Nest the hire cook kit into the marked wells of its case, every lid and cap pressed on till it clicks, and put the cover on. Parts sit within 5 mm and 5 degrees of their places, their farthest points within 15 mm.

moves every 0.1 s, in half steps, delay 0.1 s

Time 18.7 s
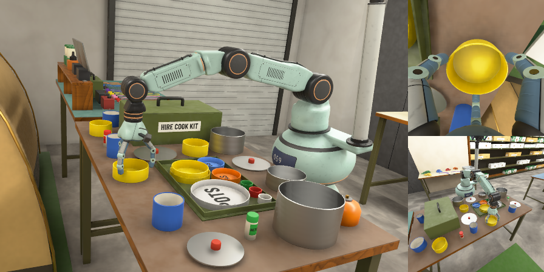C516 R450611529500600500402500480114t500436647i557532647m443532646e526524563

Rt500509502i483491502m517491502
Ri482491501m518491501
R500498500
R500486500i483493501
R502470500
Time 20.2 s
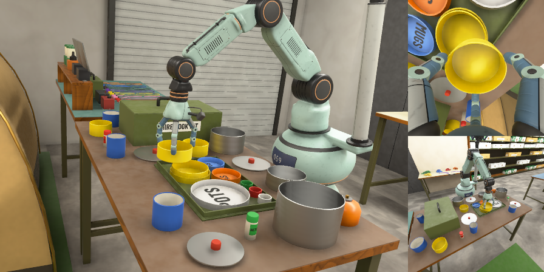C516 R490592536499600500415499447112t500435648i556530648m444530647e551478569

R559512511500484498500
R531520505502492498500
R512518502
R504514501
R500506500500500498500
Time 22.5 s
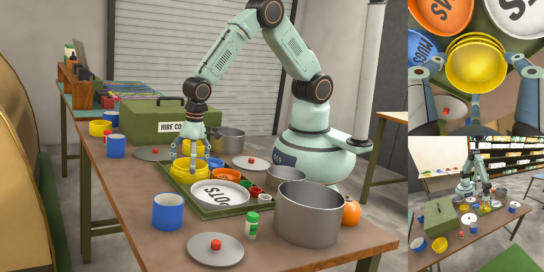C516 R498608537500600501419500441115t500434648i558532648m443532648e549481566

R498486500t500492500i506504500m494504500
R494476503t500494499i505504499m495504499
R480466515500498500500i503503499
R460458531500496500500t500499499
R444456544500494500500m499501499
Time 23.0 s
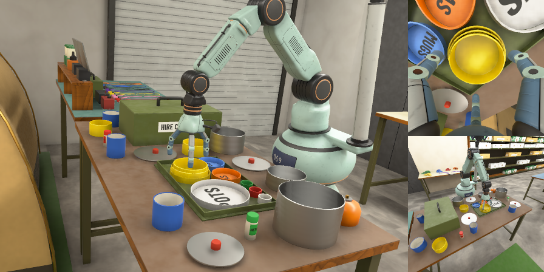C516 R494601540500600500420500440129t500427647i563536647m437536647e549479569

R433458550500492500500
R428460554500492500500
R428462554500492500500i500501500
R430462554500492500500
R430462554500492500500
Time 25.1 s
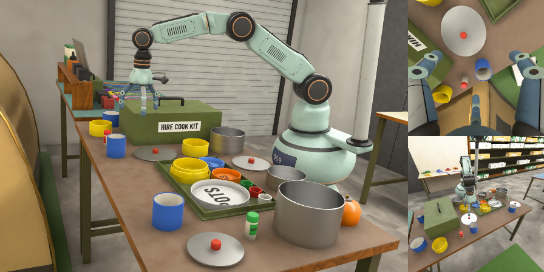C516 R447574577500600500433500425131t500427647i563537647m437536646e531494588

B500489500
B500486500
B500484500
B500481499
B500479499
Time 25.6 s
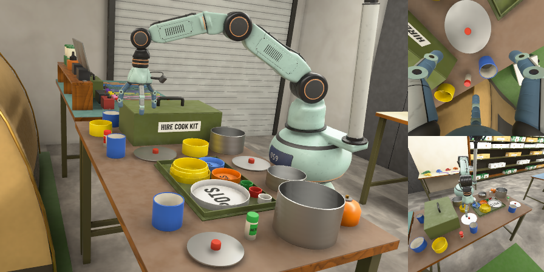C516 R443574583500600500433500425131t500427647i563537647m437536646e527494595

B500476500
B500474500
B499472500
B499470499
B500468499
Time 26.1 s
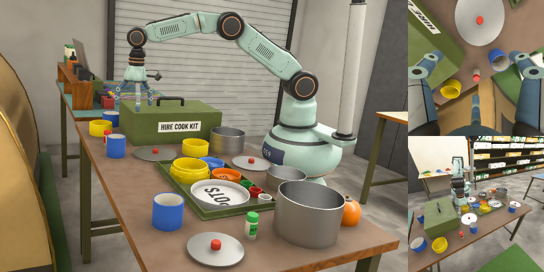C516 R437574596500600500433500426131t500427647i563537647m437536646e521494609

B500466500
B500465500
B500463499
B500463499
B500462500
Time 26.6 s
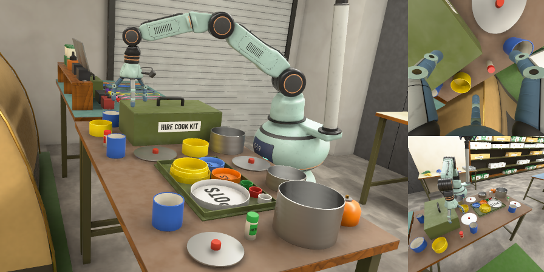C516 R429574614500600500433500426131t500427647i563537647m437536646e512494627

B500461500
B500461499
B499461499
B499462500
B500462500
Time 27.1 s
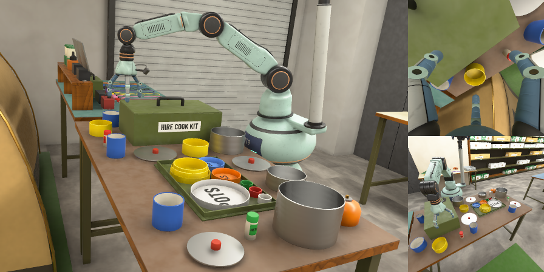C516 R419574634500600500433500426131t500427647i563537647m437536646e503494646

B500463499
B500463499
B500464500
B500466500
B500467499
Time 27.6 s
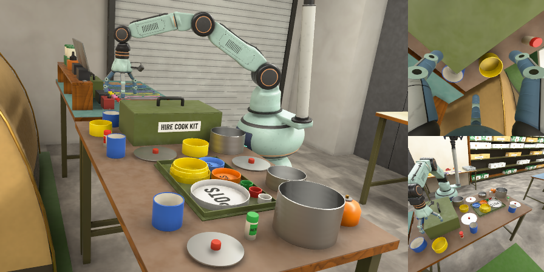C516 R410574653500600499433500426131t500427647i563537647m437536646e494494664

B500469499
B500471500
B500473500
B500475500
B500478500
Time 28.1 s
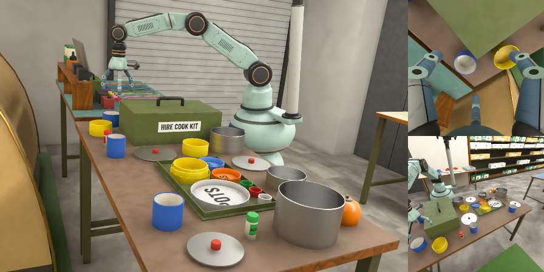C516 R403574668500600499433500426131t500427647i563537647m437536646e487494679

B499481499
B499483499
B500486500
B500489500
B500491500
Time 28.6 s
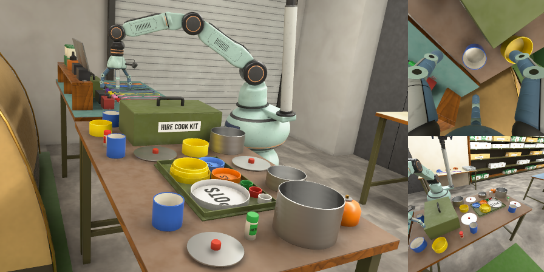C516 R399574677500600499433499426131t500427647i563537647m437536646e484494687

B500494500
hold
hold
hold
hold
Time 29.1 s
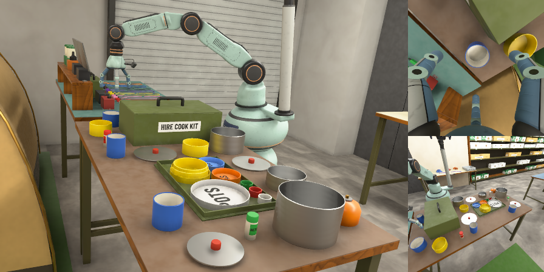C516 R399574678500600500433500426131t500427647i563537647m437536646e483494688

hold
R490508500t500510500i493495500m505497501
R481522497t500511500i491494500
R483550497500498500500m505498500
R489576498t500499500m504498500
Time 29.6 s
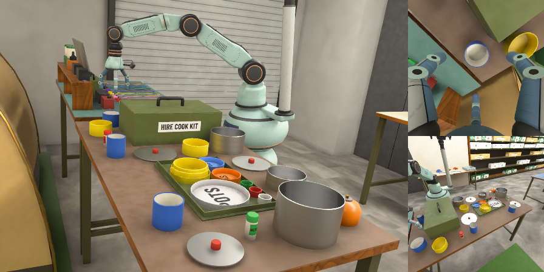C516 R396578678500600500433500426116t500436647i556532647m441534647e480499688

R494594499t500497500m504498500
R496598501t500499500m503498500
R498590500t500503500
R500574500i494497500m505497500
R502550500i499500500m501500500
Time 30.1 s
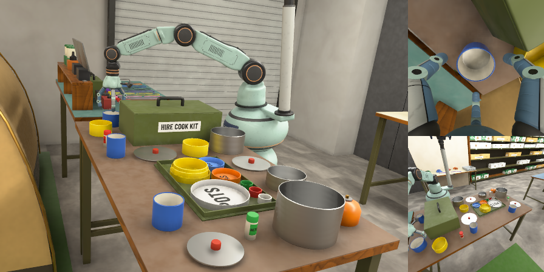C516 R395602678500600500433500426110t500436647i554531647m445531647e475510687

R500528500t500505500i494497500m507496500
R500514500t500500499i502501500m499501500
Rm498501500
Rt500498500
hold
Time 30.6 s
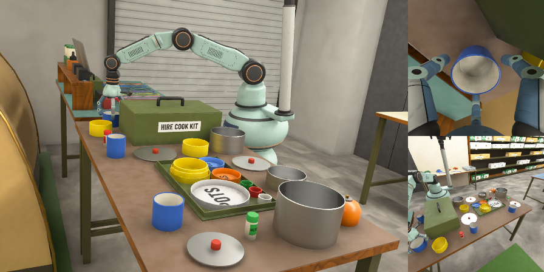C516 R395608678500600500433500426107t500438646i553530647m447531647e474512687

Rt500507501i496498500m505497500
Rt500514500i490495500m510494500
Ri490495500m510494500
Ri490494500m509495500
Rt500491500i496497500m499500500
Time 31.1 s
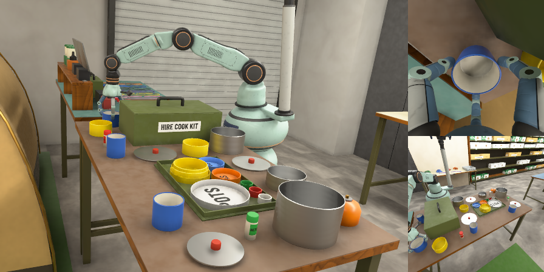C516 R395608678500600500433500426087t500449647i544526647m455526647e474512687

Rt500495500m504498500
Rt500502500i490495499m511494499
Rt500512499i484491497m518490497
Rt500511499i483491497m518491497
Ri483492497
R500496500i483493497
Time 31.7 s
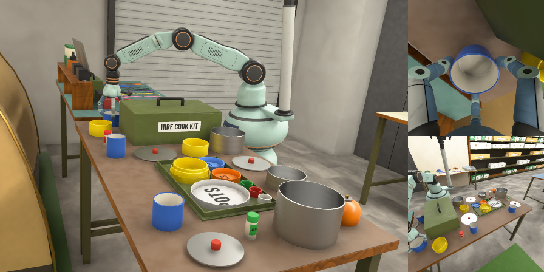C516 R395608678500600500433500426084t500447647i543523647m457523647e474512687

R500484500
R500468500
R500446500
R500424500
R500406500
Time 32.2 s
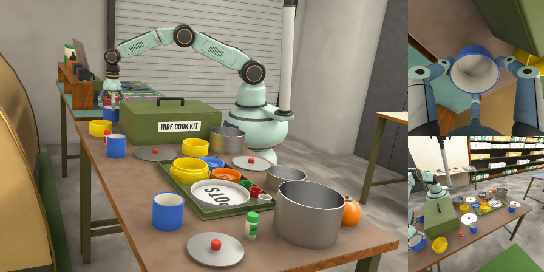C516 R395597678500600499433499426084t500447647i543523647m457523647e476506687

R500396500
R503394495
R509398490
R528410473
R547426456
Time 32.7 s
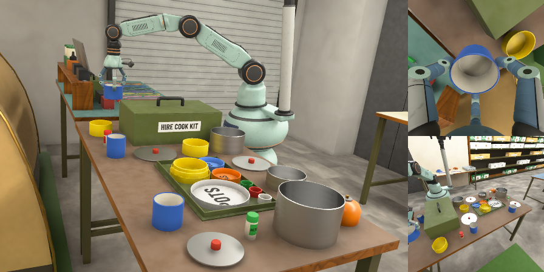C516 R398569675499600499433499426084t500447647i543523647m457523647e483494687

R563450441
R572470433
R576486431
R575496429
R577502426
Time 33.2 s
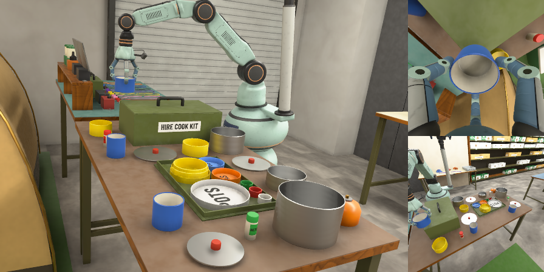C516 R417561657499600500433499426084t500447647i543523647m457523647e498478680

R579506428
R577506428
R576506431i483494497m518493497
R575506429
R577506428
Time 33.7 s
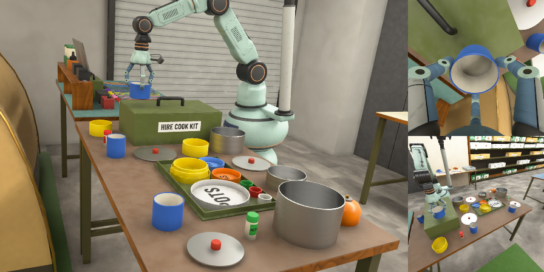C516 R438563637499600500433499426084t500447647i543523647m457523647e510469674

R577506428
R575506429
R577506428
R577506428
R577506428
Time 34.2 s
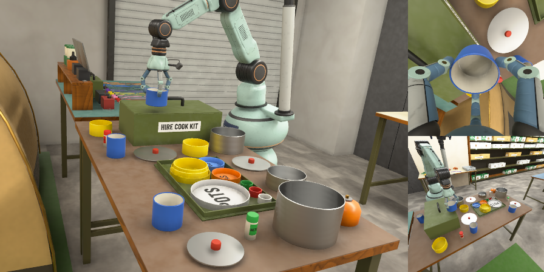C516 R460565617500600500433499426084t500448647i543523647m457523647e519466668

R577506428
R576508431
R576508431
R577506428
R575506429
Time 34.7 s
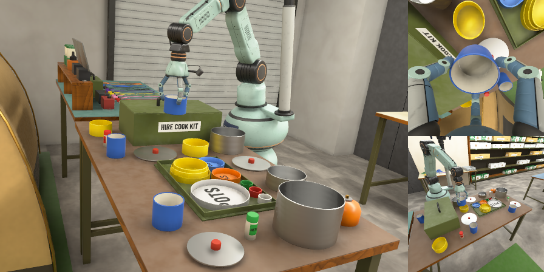C516 R481567597500600499433499426084t500448647i542523647m457523647e526466660

R577506428
R575508429
R577508426
R575508429
R574514431
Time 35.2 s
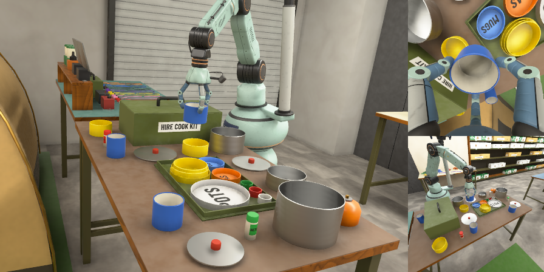C516 R502569577500600499433500426084t500448647i542523647m457523647e532470650

R572526433
R560548446
R544570460
R521582480
R507586495
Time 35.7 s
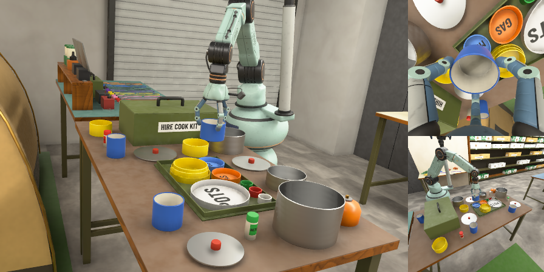C516 R516584563500600499433500426084t500448647i543523647m457523647e535479637

R500572500
R498550500
R500530502i482494497m519494497
R500518502
hold
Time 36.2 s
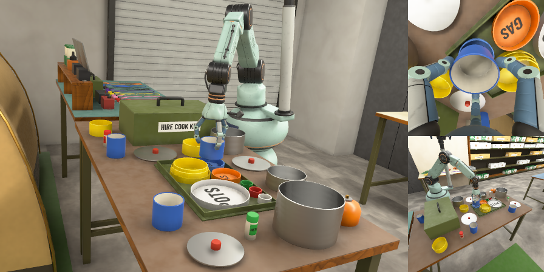C516 R516597564501600499433500426084t500448647i542523647m457524647e533485633

hold
hold
R501510496
R503522493
R501534496
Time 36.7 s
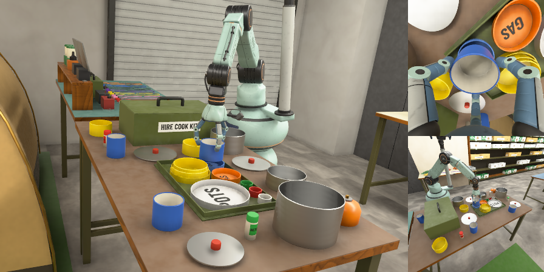C516 R517600563501600499433500426084t500448647i543523647m457524647e533486631

R500536498
R500528500
R500518500
hold
hold
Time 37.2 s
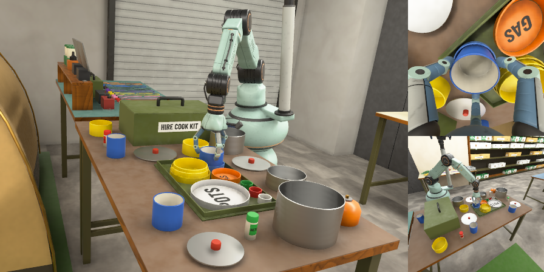C516 R517606563501600499433500426084t500448647i543523647m457524647e533490629

hold
Rt500504500i491497499m509496499
Rt500501500i500500501m500500501
Rt500498500i502501500m498501500
R500496500t500496500i503502500m497502500
R500486500t500489500i510506500m491506500
R499474504t500481500i518511500m483511500
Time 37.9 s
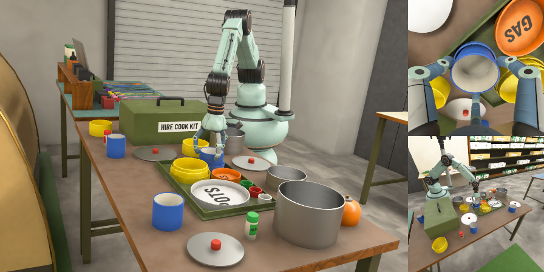C516 R517606563501600499433500426091t500444647i546525647m454526647e533489629

R492458515500496500500t500486500i515509500
R487450533500492500500i508506499m492505499
R477454557500484500500i502502499
R468468578502478500500
R466486587502474500500
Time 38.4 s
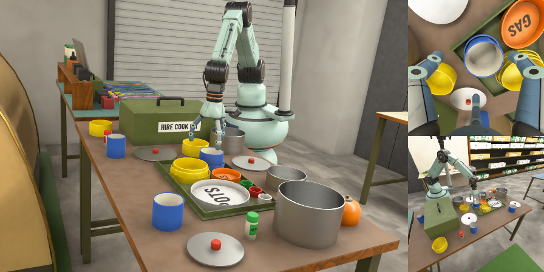C516 R513595572500600499440499420127t500428647i562535647m438536647e532478640

R462496589500474500500
R462504589500474500500
R465512585502476502500
R473522569502480502500
R480530552500486500500
